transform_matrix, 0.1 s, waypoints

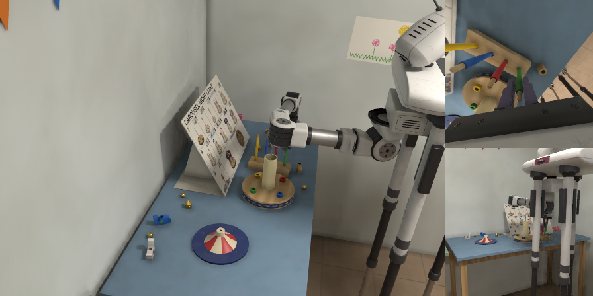R 585 -266 935, 0 10 -100, -80 -60 -6, 18. Base. Camera 508 1432 1912, 18 -84 -51, -97 -23 3
matrix: 0.604 -0.797 0.004 0.585 -0.794 -0.600 0.095 -0.266 -0.074 -0.061 -0.995 0.935; gripper: 0.018
base: 0.000 0.000 0.000

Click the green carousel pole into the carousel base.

matrix: 0.604 -0.797 0.005 0.585 -0.794 -0.601 0.095 -0.266 -0.073 -0.061 -0.996 0.936; gripper: 0.000
base: 0.000 0.000 -0.001
